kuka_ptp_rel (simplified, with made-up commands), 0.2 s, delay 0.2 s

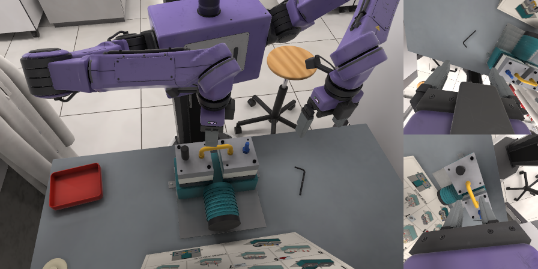R joints 126 40 82 112 -20 -116 41, 398 -105 255, -1 0 -100, -93 36 0, 39. L joints 151 32 46 102 -13 -98 76, 459 155 263, 0 0 -100, 0 -100 0, 94. Torso joints 650. Base. Camera 770 -243 807, -56 17 -81, 30 95 -1

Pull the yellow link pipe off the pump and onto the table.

R: PTP_REL {A1 0.00, A2 -0.11, A3 -0.07, A4 -0.13, A5 -0.01, A6 0.04, A7 -0.08}
L: PTP_REL {A1 -0.08, A2 0.01, A3 -0.02, A4 -0.08, A5 -0.02, A6 -0.01, A7 -0.07}
